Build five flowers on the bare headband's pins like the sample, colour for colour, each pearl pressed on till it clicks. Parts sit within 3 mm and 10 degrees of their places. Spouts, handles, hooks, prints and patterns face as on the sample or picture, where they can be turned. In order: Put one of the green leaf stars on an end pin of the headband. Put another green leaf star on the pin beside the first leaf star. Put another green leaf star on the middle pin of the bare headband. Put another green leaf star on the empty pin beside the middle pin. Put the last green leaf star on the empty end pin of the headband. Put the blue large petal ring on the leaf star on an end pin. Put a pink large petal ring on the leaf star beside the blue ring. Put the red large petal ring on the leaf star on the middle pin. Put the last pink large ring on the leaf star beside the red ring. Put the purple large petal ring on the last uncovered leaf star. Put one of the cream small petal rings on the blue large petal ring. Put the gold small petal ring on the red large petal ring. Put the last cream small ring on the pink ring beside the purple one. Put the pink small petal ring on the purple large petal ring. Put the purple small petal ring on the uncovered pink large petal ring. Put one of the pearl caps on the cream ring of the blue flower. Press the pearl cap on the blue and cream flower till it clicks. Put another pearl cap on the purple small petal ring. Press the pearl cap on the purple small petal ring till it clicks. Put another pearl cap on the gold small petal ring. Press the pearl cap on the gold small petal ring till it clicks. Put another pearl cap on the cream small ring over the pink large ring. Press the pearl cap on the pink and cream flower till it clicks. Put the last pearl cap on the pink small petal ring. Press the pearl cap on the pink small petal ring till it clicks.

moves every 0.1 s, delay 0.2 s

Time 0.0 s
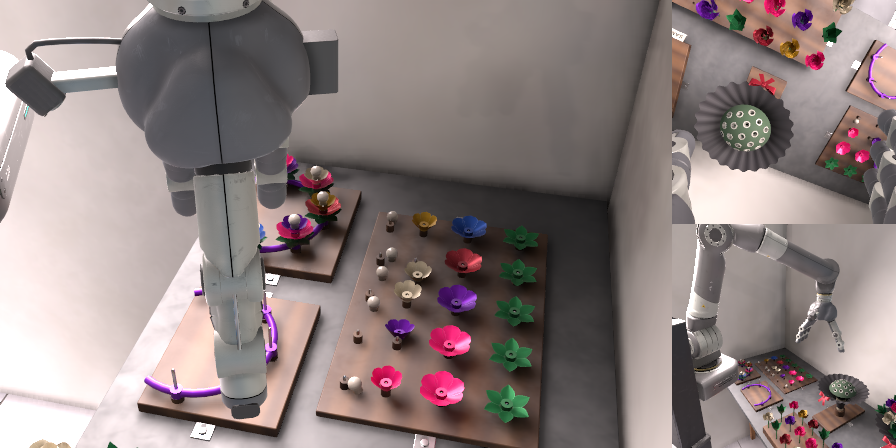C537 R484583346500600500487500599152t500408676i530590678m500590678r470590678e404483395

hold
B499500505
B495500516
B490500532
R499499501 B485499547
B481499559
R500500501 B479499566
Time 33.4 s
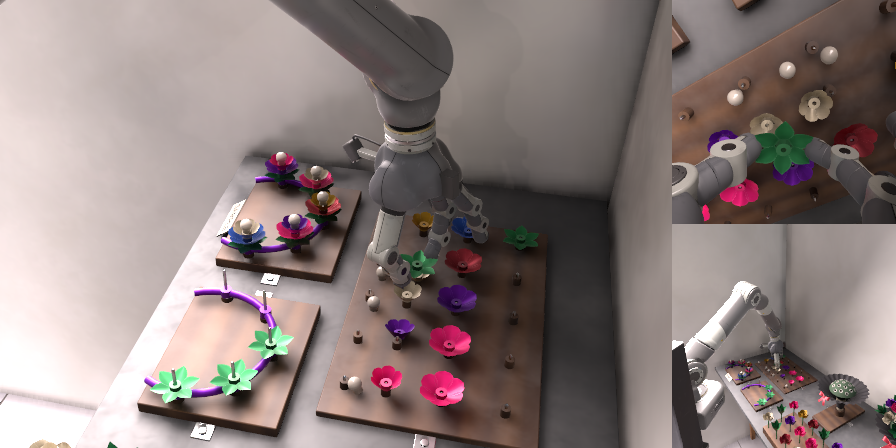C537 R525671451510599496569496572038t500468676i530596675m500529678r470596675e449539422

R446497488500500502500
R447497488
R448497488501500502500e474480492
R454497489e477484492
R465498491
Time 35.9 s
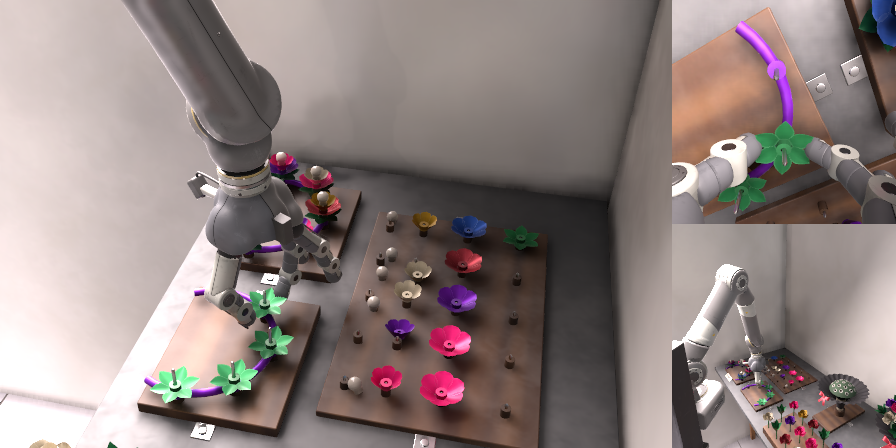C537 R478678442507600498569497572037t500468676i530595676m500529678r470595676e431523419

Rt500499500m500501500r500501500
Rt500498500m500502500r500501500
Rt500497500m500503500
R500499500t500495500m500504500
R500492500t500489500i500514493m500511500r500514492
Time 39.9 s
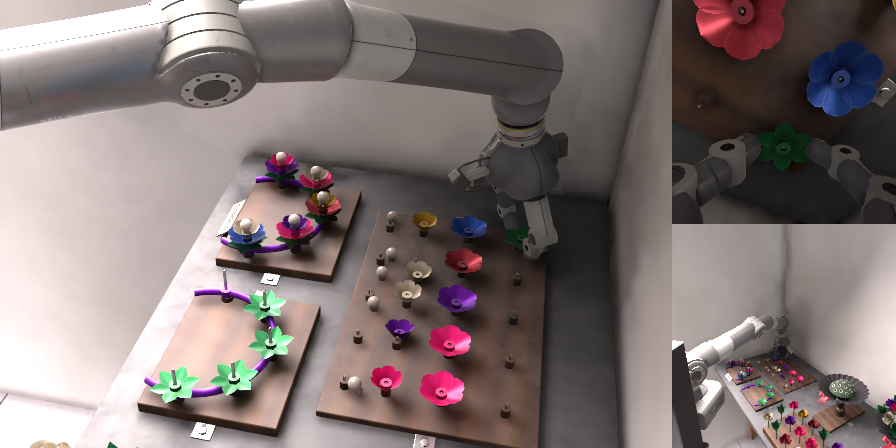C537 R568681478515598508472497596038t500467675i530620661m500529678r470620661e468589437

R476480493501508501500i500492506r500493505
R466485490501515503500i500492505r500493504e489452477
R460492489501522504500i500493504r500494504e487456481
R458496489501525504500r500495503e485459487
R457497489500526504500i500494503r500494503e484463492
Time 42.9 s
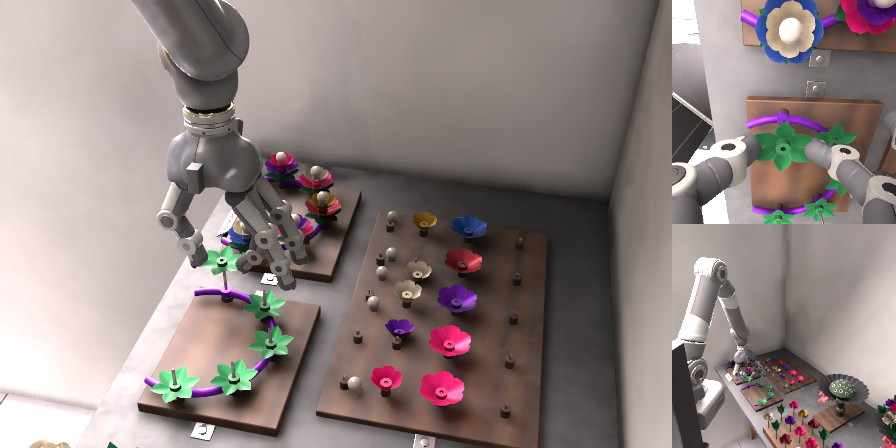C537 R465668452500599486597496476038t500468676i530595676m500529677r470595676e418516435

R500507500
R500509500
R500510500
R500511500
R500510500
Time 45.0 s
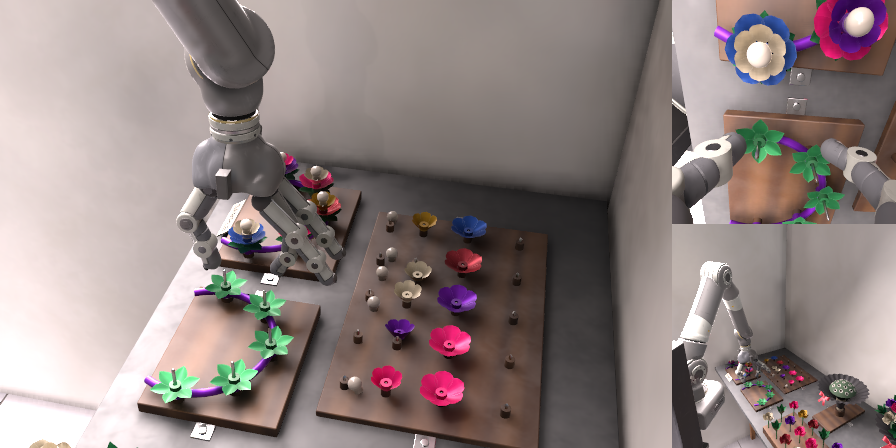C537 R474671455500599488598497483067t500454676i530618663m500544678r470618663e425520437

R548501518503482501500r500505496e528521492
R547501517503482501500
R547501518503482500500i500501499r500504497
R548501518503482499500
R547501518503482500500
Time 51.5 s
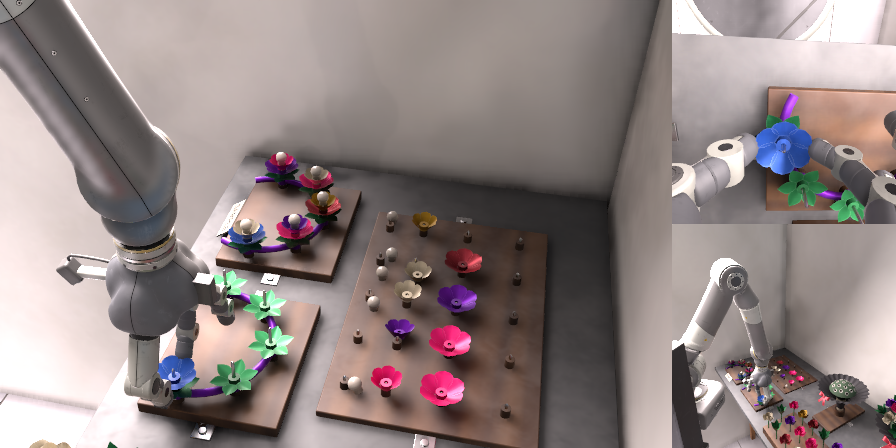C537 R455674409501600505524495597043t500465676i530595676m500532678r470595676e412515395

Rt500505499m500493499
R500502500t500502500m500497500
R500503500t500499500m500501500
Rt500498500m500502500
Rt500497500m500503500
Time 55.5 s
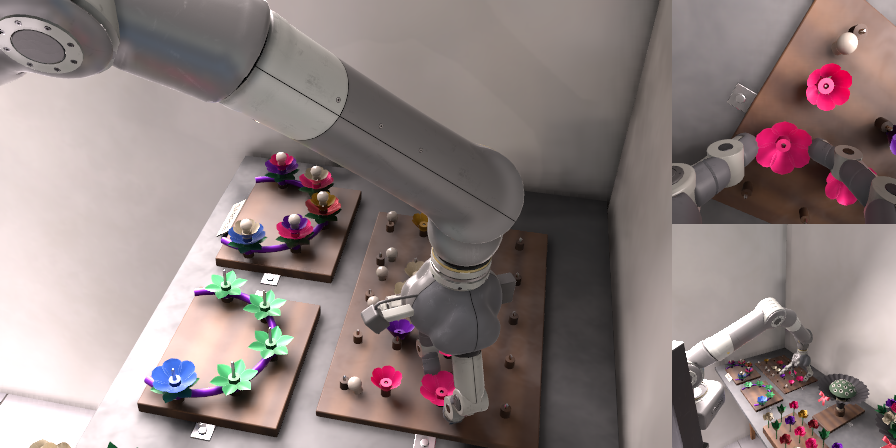C537 R531679407499600504472496596043t500465676i530616664m500532678r470615665e452555388

R468486502500506500500i500492505r500497502
R456489502500510500500i500492505r500496502
R450492502500513501500i500492505r500496502
R447493503500514501500i500492504r500496502
R447493503500515501500r500495503
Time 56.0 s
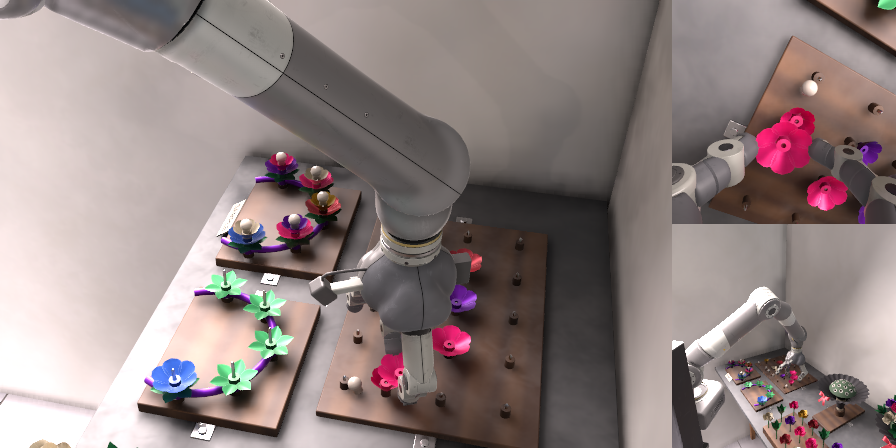C537 R516672408500600504484496599043t500465676i530604672m500532678r470606671e443543387

R446493503500515501500i500496502r500495503
R447493503501514501500i500496501
R448493503501513501500
R450494502500513501500
R460495503500509501500
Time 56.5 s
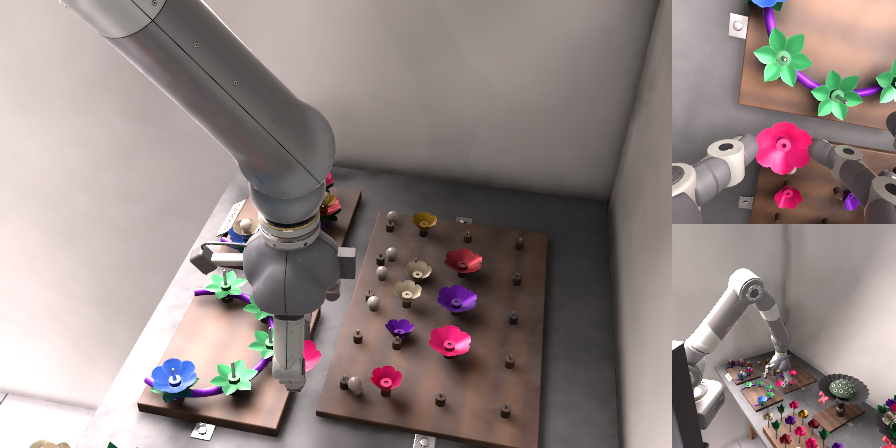C537 R487668410501600504512496599043t500465676i530595676m500532678r470600674e426525391

R472497502500505501500
R486499501
hold
hold
hold
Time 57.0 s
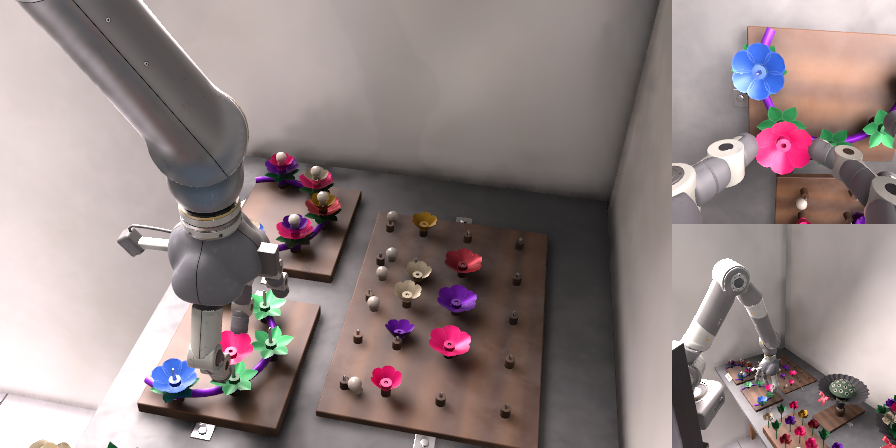C537 R471666411501600504524496597043t500465676i530594676m500532678r470600675e415516396

R500503499
R500506500
R500507500
R500507500
R500511500
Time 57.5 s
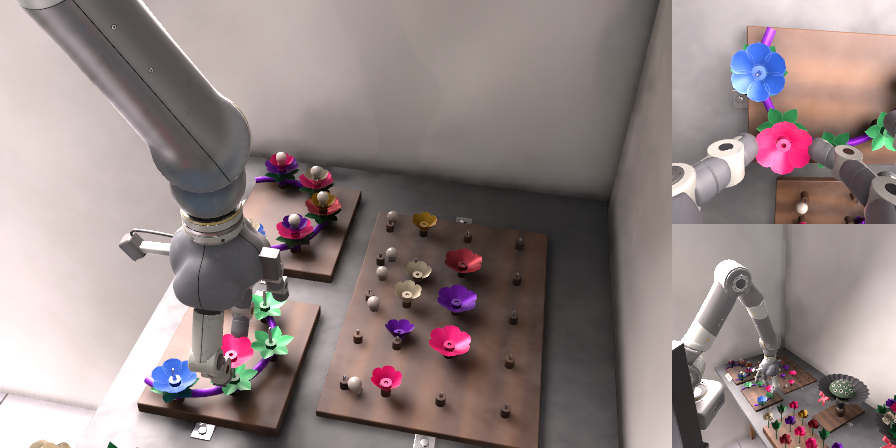C537 R471668411501600504523496597043t500465676i530594676m500532678r470600675e416517395

R500515500
R500511500
hold
hold
hold
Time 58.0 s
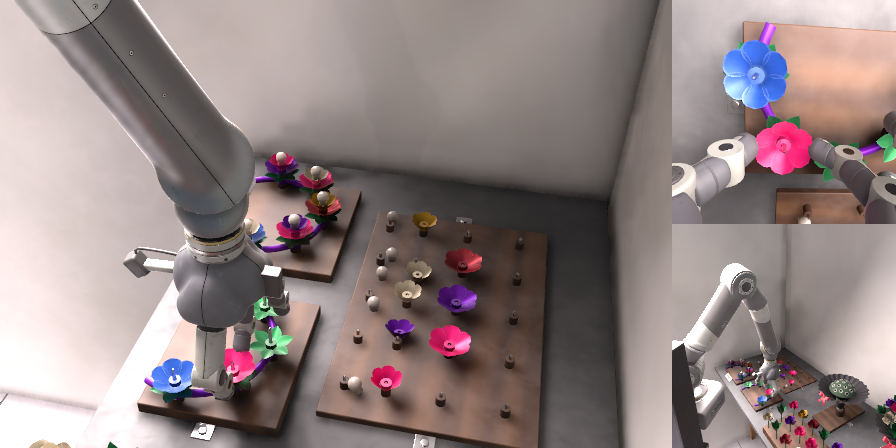C537 R471674411501600504523496597043t500465676i530594676m500532678r470600675e421520395

R500502500t500505499m500493499
R500503500t500502500m500498500
R500502500t500499500m500501500
Rt500498500m500502500
R500500500t500496500m500503500
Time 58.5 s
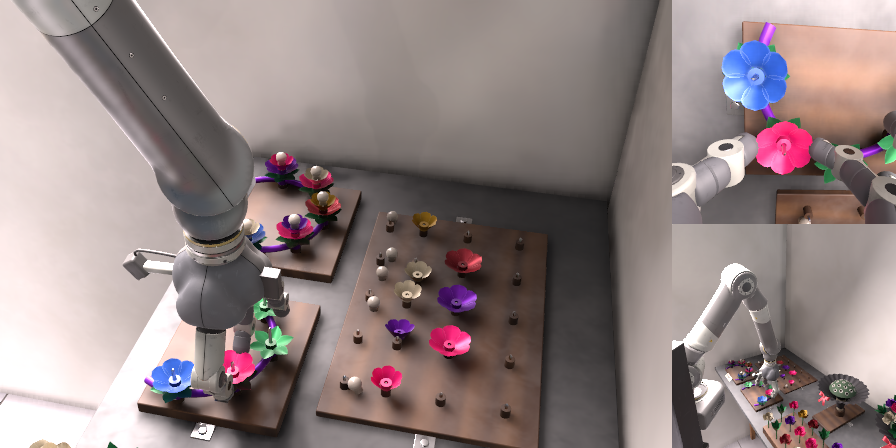C537 R471674411501600504523496597044t500465676i530594676m500533678r470600675e421520395

R500499500t500495500m500504500
R500492500t500489500i500513493m500510500r500512493
R502485501500501500500i500522488r500515491
R511483508500502500500r500513491e493496501
R522485516500503500500i500513492m500503500r500508494
R534493524500505500500t500499500i500511492r500506496
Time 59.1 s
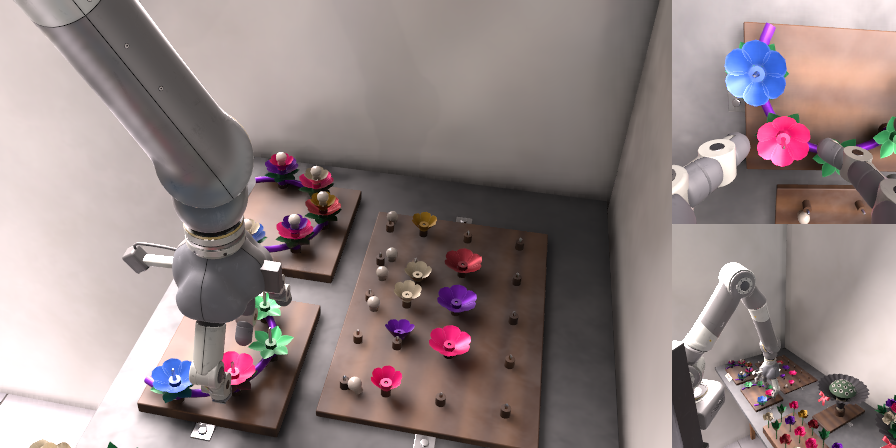C537 R472671411501600504524496597063t500456676i530606670m500542678r470610669e419519395

R540500530500508500500i500508493r500507495
R542504532500509500500r500506495
R543504531500509500500i500502498r500507494
R542504531500509500500i500505496r500505496
R542503531500509499500i500505496r500505496
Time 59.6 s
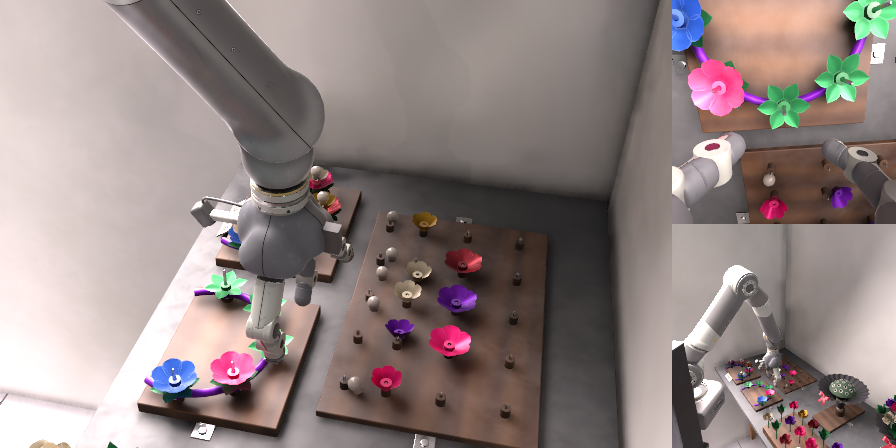C537 R490668424501600504535496594068t500453676i530621660m500545678r470619662e429524400

R542504531500509499500
R543504531500509499500
R543504531500509499500
R542503531500509499500r500502498
R542503531500509499500e523528519
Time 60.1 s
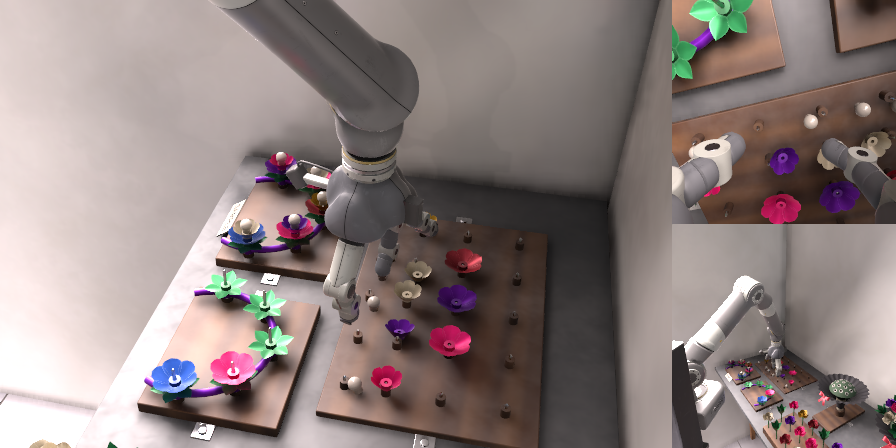C537 R513670441501600503551497586068t500453676i530624658m500545678r470623659e444535410

R542504531501509499500
R541507530501509499500r500503497
R538509528500508499500
R528513520500505499500
R516515511
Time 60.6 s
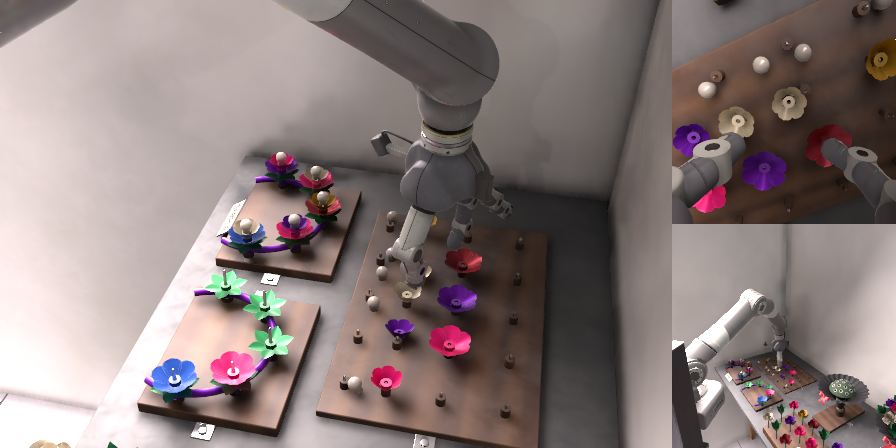C537 R537673458502600503566496575068t500453676i530623658m500545678r470622659e458553422

R507510504
R502503501500500498500
hold
hold
R500503500t500504500m500496500r500502498
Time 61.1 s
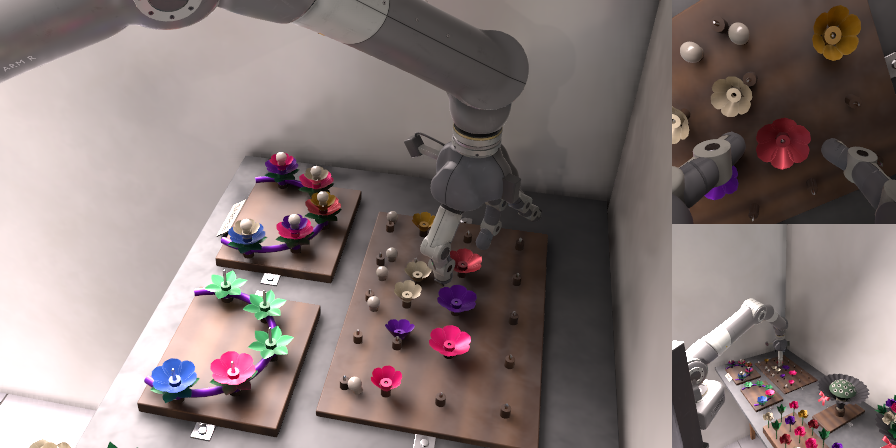C537 R545678464503600503569496572068t500453676i530623658m500545678r470622659e463563428

R500506500t500512500m500488500
Rt500512500m500488500
Rt500512500m500489500r500503497
Rt500504499i500500499m500495499r500502498
Rt500506498i500497503m500490497r500499501
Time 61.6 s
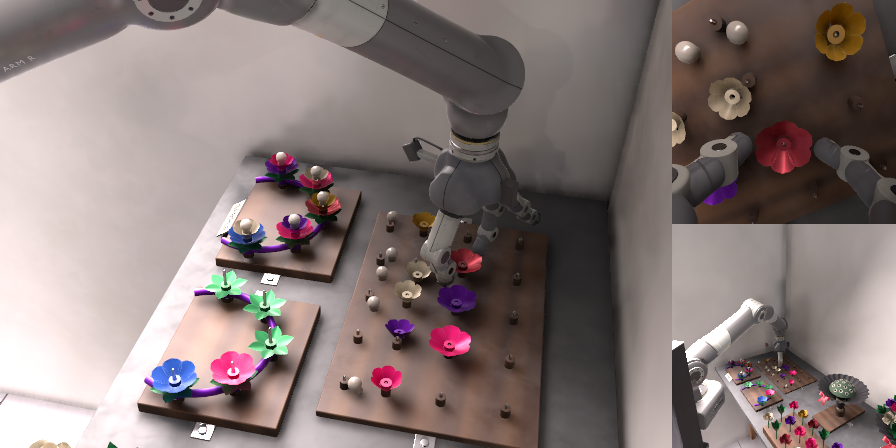C537 R545680464503600503569496572051t500461676i530623658m500536678r470621660e463564428

Ri500493506r500495504
R500499500t500507499i500492506r500492506
R500493500t500506499i500491506m500491498r500492506
R498487499i500493505r500492506
R488484493500502500500i500492505r500493505
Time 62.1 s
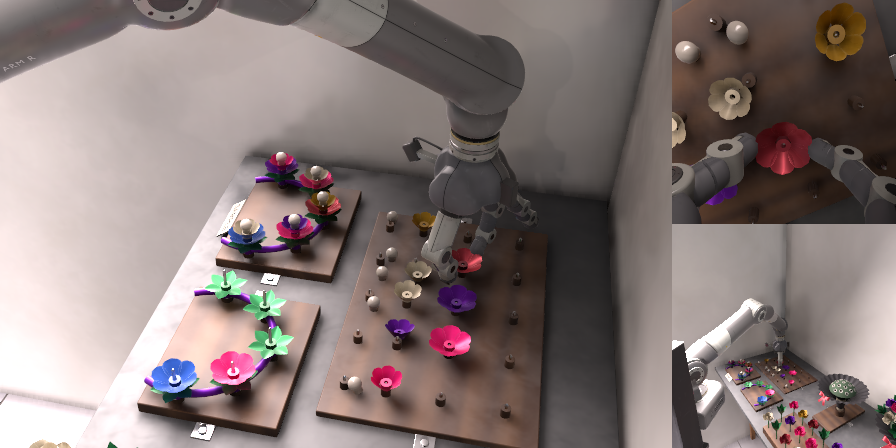C537 R545679464503600503569496572043t500465676i530616664m500532678r470616665e463563428

R478485486500504500500i500492505r500496503
R468488479500506501500
R461492476500509501500i500495503
R458493474500511501500
R458493474500511500500
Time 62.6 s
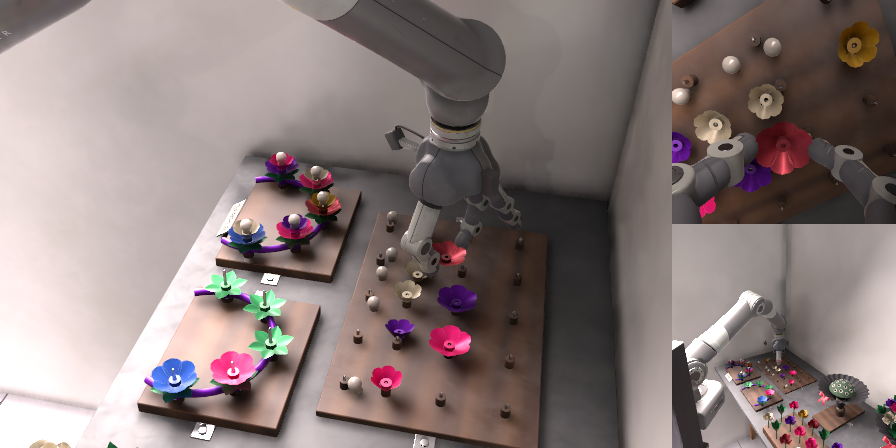C537 R537672458503600503573496568043t500465676i530604672m500532678r470608671e457551424

R459493473500510500500
R459494474500510501500e475473486
R459493474500511501500
R458493474500511501500
R458493474500510501500
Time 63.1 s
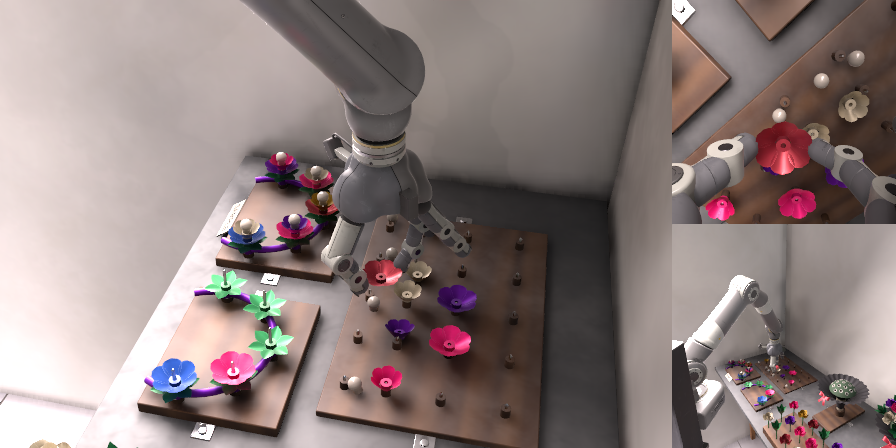C537 R513669444505600502585495552043t500465676i530601674m500532678r470607671e442532417

R459494474500510501500
R460494475500510501500
R462495477500509501500
R471500482499506501500
R481505488499503501500
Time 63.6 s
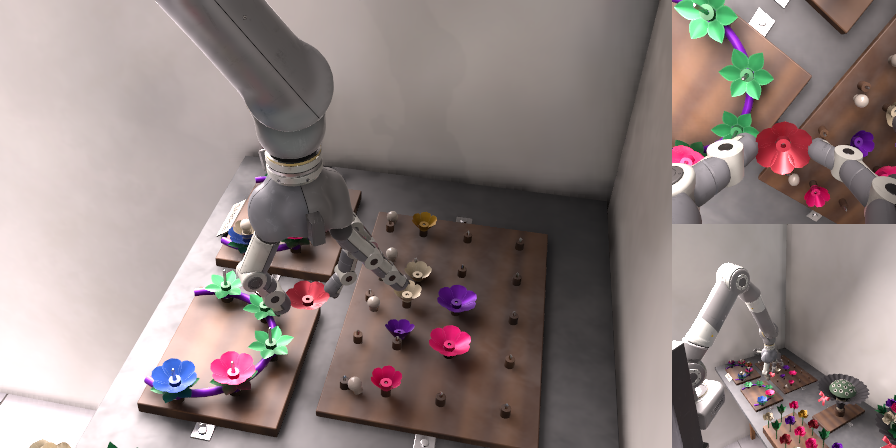C537 R490665430505600502594494534043t500465676i530601674m500532678r470607671e426520413

R492505494500501501500
R497502498
hold
hold
R501504501
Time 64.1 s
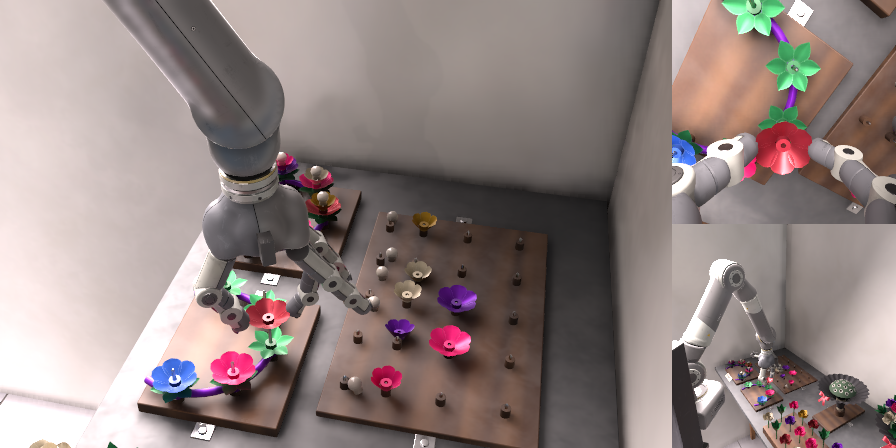C537 R481666425505600502596495528043t500465676i530601674m500532678r470607671e421517412

R501507500
R501508500
R500507500
R499511500
R500515500
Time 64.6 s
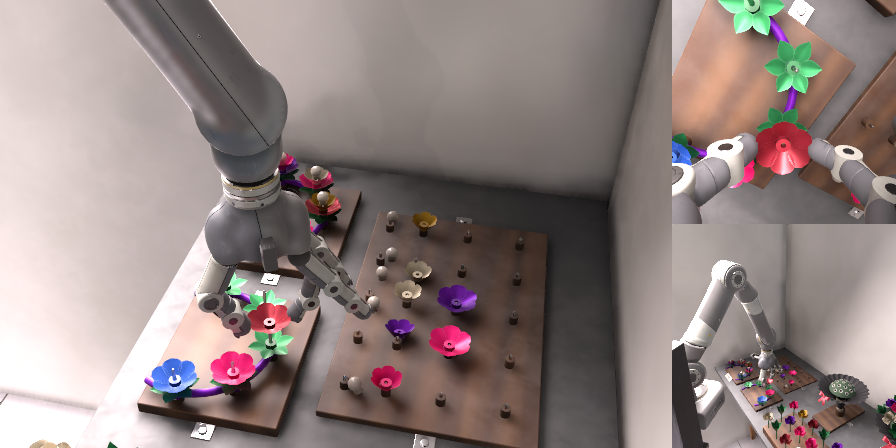C537 R481669425504600501596495528043t500465676i530601674m500532678r470607671e424518412

R500511500
hold
hold
hold
R501502500t500505499i500499500m500493499
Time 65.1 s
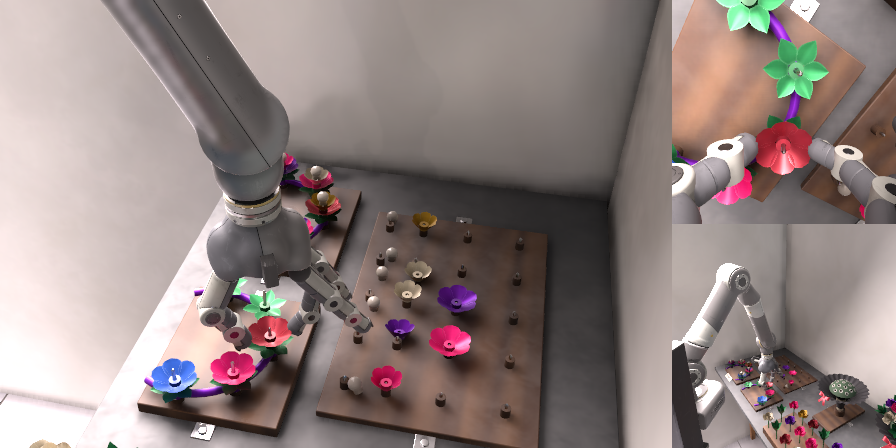C537 R481674425504600501596495528043t500465676i530601674m500532678r470607671e428521412

R500503500t500502500m500498500
R500502500t500499500i500501500m500501500
Rt500498500i500501500m500502500
R500500500t500496500m500503500
R500499500t500495500m500504500
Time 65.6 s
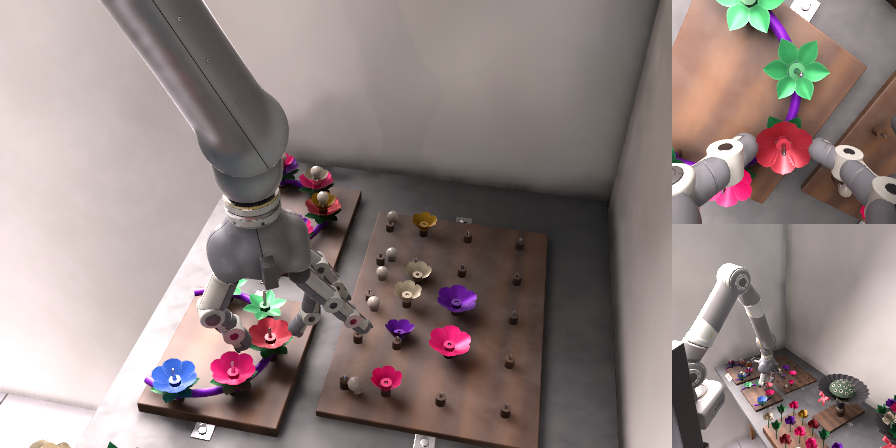C537 R481674425504600501596495528045t500465676i530600674m500533678r470607671e428521412

R500493500t500490500i500511493m500510500r500508494
R502486500i500517488m500509500r500507495
R512484501500497500500i500517488r500513490
R525487501500494501500i500513490m500503500
R539496501500490501500i500508493r500507494
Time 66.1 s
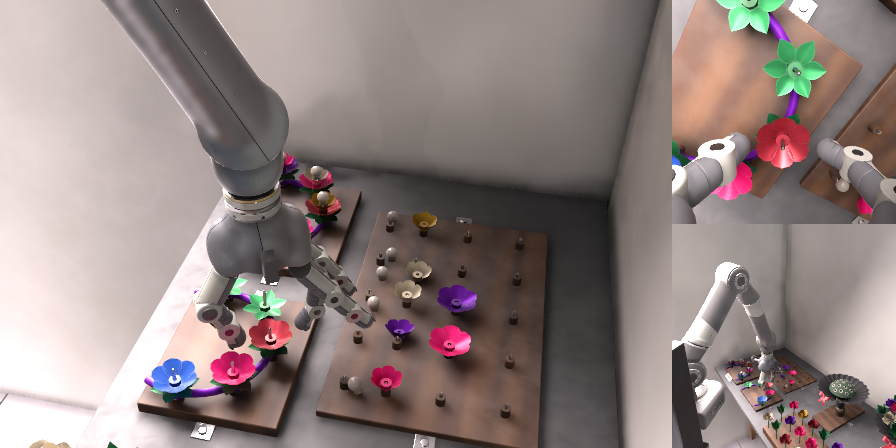C537 R482670425505600501596495529064t500455676i530613666m500543678r470611668e426519412

R548504501500487500500i500505496r500505496e528522489
R551508502500486500500r500505496
R551508501500486500500r500508493
R551508501500485499500r500505496
R550508502500485499500
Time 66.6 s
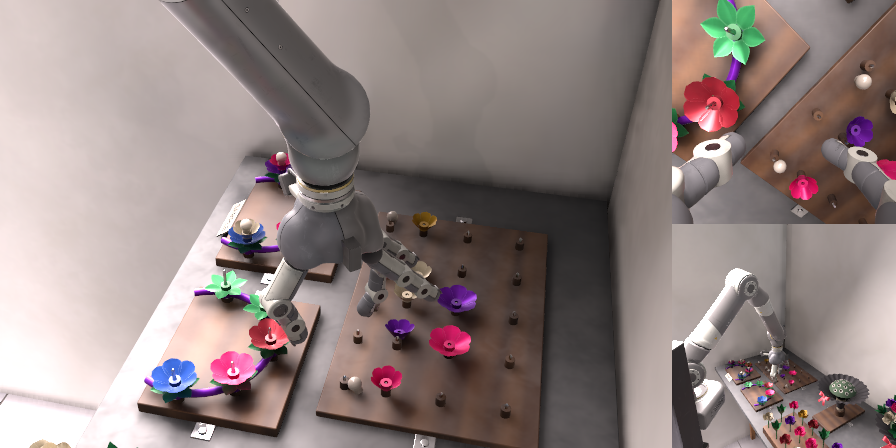C537 R503670425503600502588496547067t500454676i530624657m500544678r470620661e436528408

R549509502500486499500
R546509502500487499500i500500499
R535511501500491499500r500502498
R523512501500495498500i500502498
R510507500
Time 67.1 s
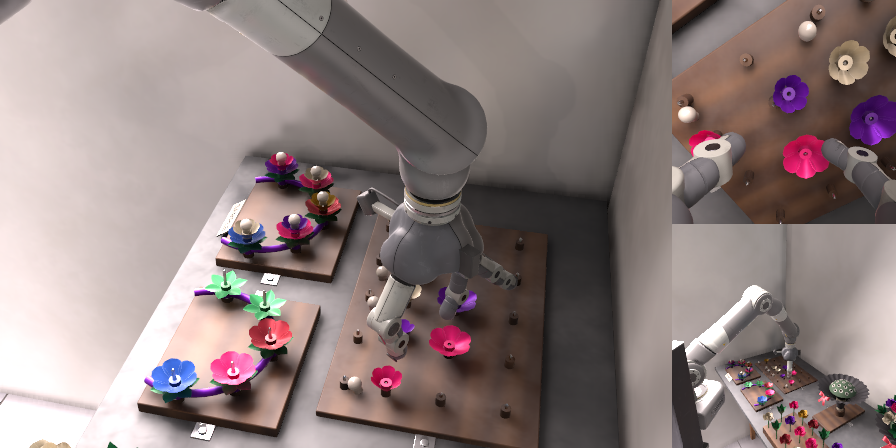C537 R530675426502600503572497569068t500454676i530624658m500544678r470623659e452546406

R502502500
Rr500503497
hold
Rt500504500i500502498m500496500r500502498
R500503500t500512500m500488500
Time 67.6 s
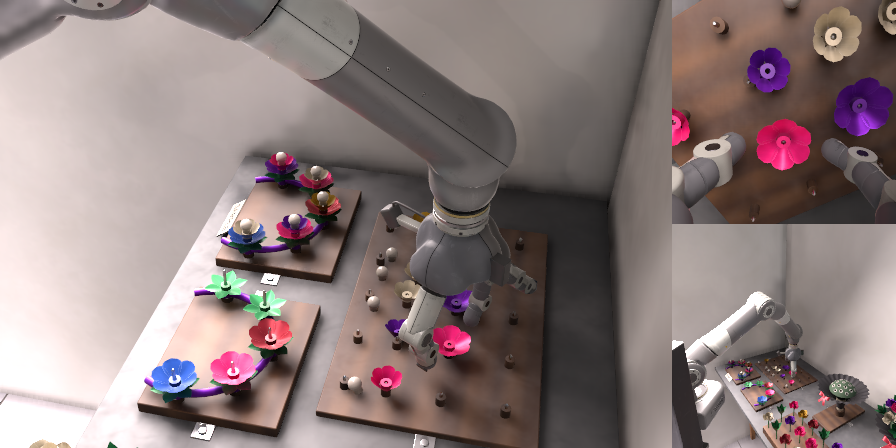C537 R536678426503600503569496572068t500454676i530623659m500544678r470623659e456551406

R500505500t500512500m500488500
R500504500t500512500m500489500
Rt500504499i500502498m500495499r500502498
R500500500t500506499i500498502m500491498r500498501
Ri500493505m500490497r500494505
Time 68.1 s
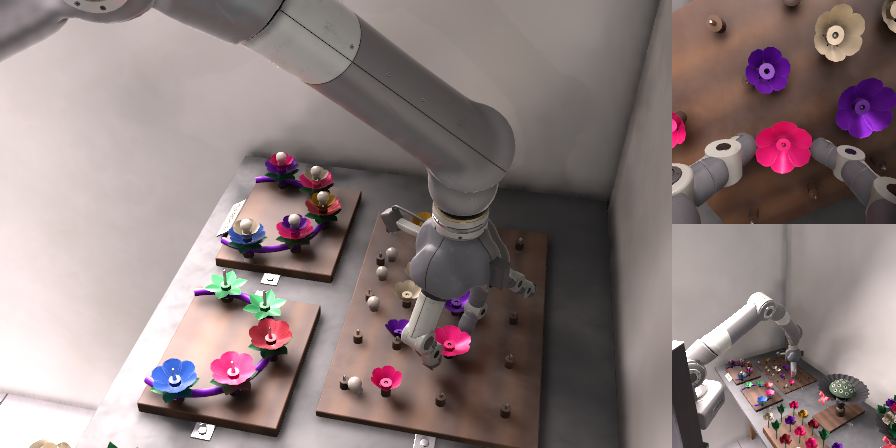C537 R536680426503600503569496572045t500464676i530622659m500533678r470622660e456552406

Rt500506499i500491507m500490498r500492506
R500499500i500492506r500494504
R499492500t500507498i500497502r500496503
R497485501i500499501r500499500
R484484504500503500500
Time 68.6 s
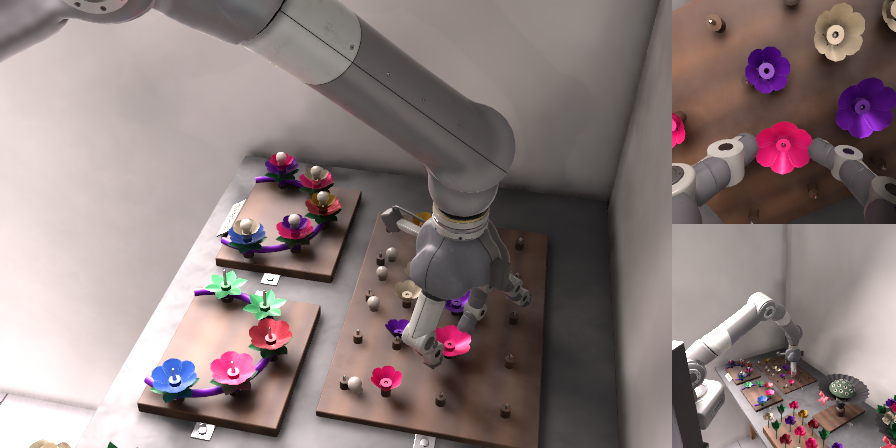C537 R536679426503600503569496572043t500465676i530610669m500532678r470609669e456552406

R470486507500507500500
R459489510500510501500t500506499r500495503
R452492513500513501500r500492504
R449494514500514501500
R448493514500514500500i500499500r500495503e473471509
